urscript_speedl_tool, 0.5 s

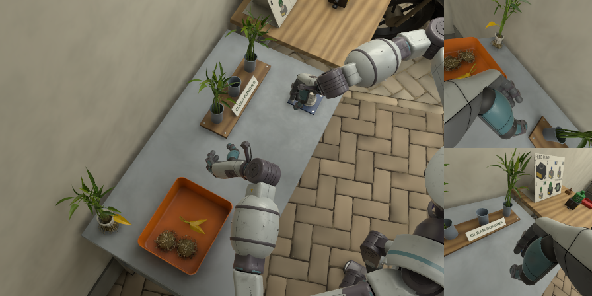R 306 1406 892, -23 96 -18, -6 17 98, 27, tips 22 35 152, 30 81 154, 6 84 154. L 22 1396 670, -8 57 82, 84 -41 37, 42, tips 21 -27 153, 33 -89 154, 9 -90 154. Base. Camera 1598, 1 90 44, 100 -2 0

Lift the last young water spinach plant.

speedl(in_tool([0.054, -0.063, -0.001, 0.10, 0.15, 0.15]), a=5) # right
rq_move(187) # right
set_thumb([-0.001, -0.025, 0.005]) # right
set_index([0.000, 0.017, 0.003]) # right
set_middle([-0.002, 0.007, 0.003]) # right
speedl(in_tool([0.001, -0.192, -0.171, -0.10, -0.09, -0.03]), a=5) # left
rq_move(166) # left
set_thumb([0.000, 0.000, 0.000]) # left
set_index([0.000, 0.000, 0.000]) # left
set_middle([0.000, 0.000, 0.000]) # left
set_base([0.000, 0.000, 0.000])
